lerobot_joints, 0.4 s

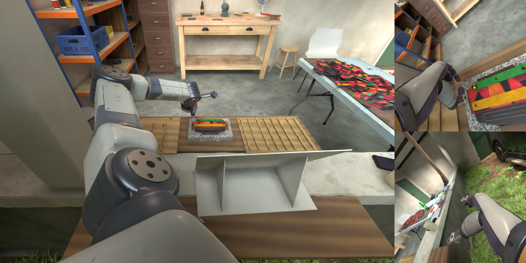R joints -8 33 24 139 -141 58 -92, 495 -314 283, 69 66 -30, 69 -72 -1, 96, tips 15 -12 123, 21 106 124, 4 106 125, -13 107 122, -28 104 102. L joints 53 91 -78 78 56 -51 80, 411 748 66, 0 0 -100, -32 -95 0, 7, tips 18 -32 106, 18 -63 107, 7 -44 69, -10 -40 64, -22 -40 57. Torso joints 637. Base. Head 62 41. Camera 88 74 618, 35 67 -66, 89 -46 0
{"right_j1.pos": -8.3, "right_j2.pos": 33.1, "right_j3.pos": 24.1, "right_j4.pos": 138.8, "right_j5.pos": -141.3, "right_j6.pos": 57.7, "right_j7.pos": -92.4, "right_grip.pos": 100, "right_thumb_x.pos": 14.9, "right_thumb_y.pos": -12.0, "right_thumb_z.pos": 123.1, "right_index_x.pos": 21.1, "right_index_y.pos": 105.6, "right_index_z.pos": 124.2, "right_middle_x.pos": 3.9, "right_middle_y.pos": 106.3, "right_middle_z.pos": 125.3, "right_ring_x.pos": -12.5, "right_ring_y.pos": 106.7, "right_ring_z.pos": 121.6, "right_little_x.pos": -28.2, "right_little_y.pos": 104.4, "right_little_z.pos": 102.2, "left_j1.pos": 53.1, "left_j2.pos": 90.6, "left_j3.pos": -78.5, "left_j4.pos": 77.9, "left_j5.pos": 55.6, "left_j6.pos": -51.0, "left_j7.pos": 79.5, "left_grip.pos": 7, "left_thumb_x.pos": 17.7, "left_thumb_y.pos": -31.5, "left_thumb_z.pos": 106.0, "left_index_x.pos": 17.9, "left_index_y.pos": -62.9, "left_index_z.pos": 107.5, "left_middle_x.pos": 6.6, "left_middle_y.pos": -43.6, "left_middle_z.pos": 69.3, "left_ring_x.pos": -9.8, "left_ring_y.pos": -40.5, "left_ring_z.pos": 64.3, "left_little_x.pos": -21.7, "left_little_y.pos": -39.8, "left_little_z.pos": 56.8, "t1.pos": 636.5, "forward.pos": 0.0, "left.pos": 0.0, "turn_left.pos": 0.0, "pan.pos": 62.5, "tilt.pos": 41.4}

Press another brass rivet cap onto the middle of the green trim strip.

{"right_j1.pos": -8.4, "right_j2.pos": 33.0, "right_j3.pos": 24.1, "right_j4.pos": 138.8, "right_j5.pos": -141.3, "right_j6.pos": 57.6, "right_j7.pos": -92.4, "right_grip.pos": 100, "right_thumb_x.pos": 14.9, "right_thumb_y.pos": -12.0, "right_thumb_z.pos": 123.1, "right_index_x.pos": 21.1, "right_index_y.pos": 105.6, "right_index_z.pos": 124.3, "right_middle_x.pos": 3.9, "right_middle_y.pos": 106.3, "right_middle_z.pos": 125.3, "right_ring_x.pos": -12.6, "right_ring_y.pos": 106.7, "right_ring_z.pos": 121.6, "right_little_x.pos": -28.2, "right_little_y.pos": 104.3, "right_little_z.pos": 102.2, "left_j1.pos": 47.9, "left_j2.pos": 89.9, "left_j3.pos": -81.9, "left_j4.pos": 63.7, "left_j5.pos": 63.4, "left_j6.pos": -42.8, "left_j7.pos": 78.4, "left_grip.pos": 11, "left_thumb_x.pos": 17.8, "left_thumb_y.pos": -28.7, "left_thumb_z.pos": 106.5, "left_index_x.pos": 17.5, "left_index_y.pos": -65.1, "left_index_z.pos": 107.7, "left_middle_x.pos": 6.6, "left_middle_y.pos": -43.6, "left_middle_z.pos": 74.3, "left_ring_x.pos": -9.8, "left_ring_y.pos": -40.8, "left_ring_z.pos": 65.7, "left_little_x.pos": -21.3, "left_little_y.pos": -39.6, "left_little_z.pos": 58.4, "t1.pos": 636.7, "forward.pos": 0.1, "left.pos": -0.1, "turn_left.pos": 0.0, "pan.pos": 62.5, "tilt.pos": 41.4}
